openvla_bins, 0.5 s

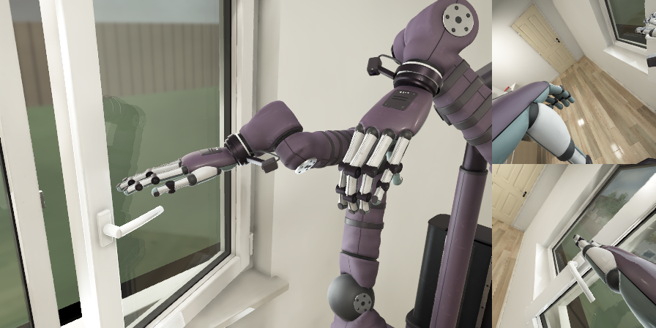R -118 99 802, -38 90 24, -89 -28 -35, 32, tips 62 118 83, 27 160 110, 4 170 116, -18 162 111, -41 132 101. L 188 37 613, -1 95 32, 74 -21 64, 114, tips 15 24 137, 21 -109 141, 4 -109 141, -13 -110 136, -28 -111 118. Camera 1763, 1 -95 -32

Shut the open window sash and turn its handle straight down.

96 138 127 121 141 148 71 128 128 128 128 128 128 128 128 128 128 127 129 128 128 128 128 128 127 128 128 128 255 128 128 128 128 128 128 128 128 128 128 128 128 128 128 128
